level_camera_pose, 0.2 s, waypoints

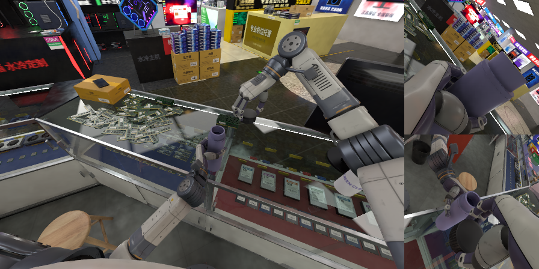R 163 326 428, 0 100 0, -95 0 -30, 53, tips 15 11 124, 24 78 126, 6 78 126, -10 42 56, -22 42 51. L 69 458 402, 82 7 57, 57 1 -82, 45, tips 15 -15 124, 22 -74 125, 4 -75 125, -13 -77 121, -27 -83 109. Head 12 45. Camera 1565, 0 71 71, 100 0 0
R541581357500600500405500470053t500500500i500500500m500500500r500500500l500500500 L517614351582507557557501418045t500500500i500500500m500500500r500500500l500500500 E500500

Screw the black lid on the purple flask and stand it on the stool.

R534578352500600500415500447038t501512499i499494499m500493499r500499501l501499500 L522614348585507553553501415030t502462490i499521495m501515494r501506499l500502500
